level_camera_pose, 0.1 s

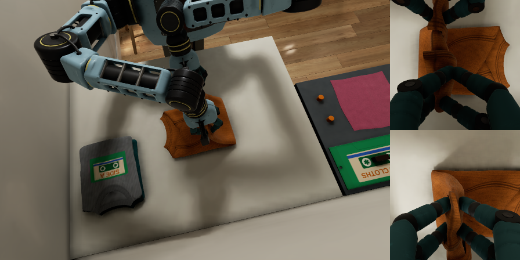R 16 590 238, 23 97 5, -95 24 -20, 3, tips 18 -9 131, 19 10 130, -19 8 130, -19 -11 132. L -30 580 346, 18 90 -41, -97 10 -21, 0, tips 18 2 131, 19 -7 133, -19 -26 130, -19 -11 123. Base. Camera 754, -4 93 35, 100 4 0
R504647309523597505405524480003t500500500i500500500m500500500r500500500 L492645337518590459403510479000t500500500i500500500m500500500r500500500 B500500500

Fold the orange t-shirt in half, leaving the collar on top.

R507642310521598505405522480000t500529481i500460469m500461469r500542466 L496640337518590459403509479000t500469478i500544462m500536483r500476477
